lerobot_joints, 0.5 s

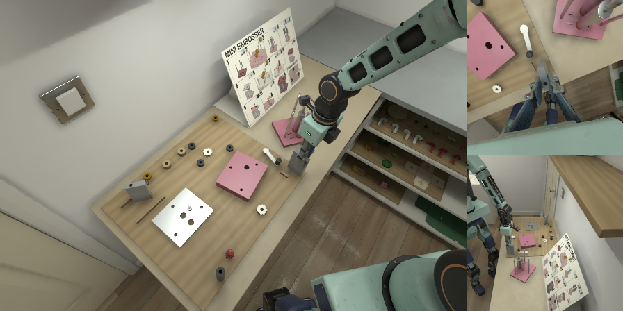R joints 7 34 14 120 -17 28 -10, 441 35 111, 0 0 -100, 50 -87 0, 15. Torso joints 431. Base. Camera 68 356 743, 54 -14 -83, -18 -98 4
{"j1.pos": 7.0, "j2.pos": 33.8, "j3.pos": 13.9, "j4.pos": 120.4, "j5.pos": -17.0, "j6.pos": 27.6, "j7.pos": -10.3, "grip.pos": 11, "t1.pos": 431.1, "forward.pos": 0.0, "left.pos": 0.0, "turn_left.pos": 0.0}

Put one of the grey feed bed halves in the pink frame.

{"j1.pos": 19.9, "j2.pos": 30.1, "j3.pos": 24.2, "j4.pos": 107.8, "j5.pos": -16.8, "j6.pos": 45.5, "j7.pos": -39.9, "grip.pos": 0, "t1.pos": 431.2, "forward.pos": 0.1, "left.pos": 0.0, "turn_left.pos": 0.0}
